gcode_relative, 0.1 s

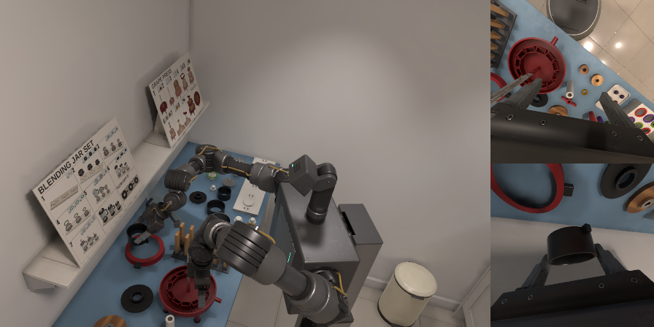R 643 -235 200, 70 10 -71, -15 99 0, 81. L 411 80 270, 0 0 -100, 0 100 0, 110. Base. Camera 477 840 1364, -16 -78 -60, -99 13 10

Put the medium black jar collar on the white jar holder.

T1 G91 G1 X-14.9 Y-15.7 Z13.9 A0.0 B0.0 C0.0 S70.7
